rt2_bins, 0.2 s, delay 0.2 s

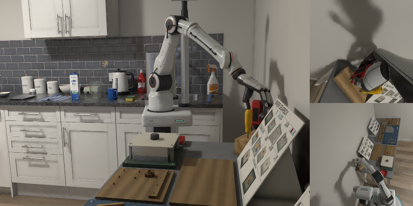R 538 451 156, 17 -4 -98, 44 90 4, 34, tips 30 41 176, 29 98 179, 6 96 178, -18 89 173, -39 124 156. Base. Camera 1970 42 471, -98 -4 -17, -4 100 -2

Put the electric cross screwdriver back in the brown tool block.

0 128 128 128 128 128 128 190 129 113 132 128 140 130 128 134 130 128 129 128 128 128 128 128 128 128
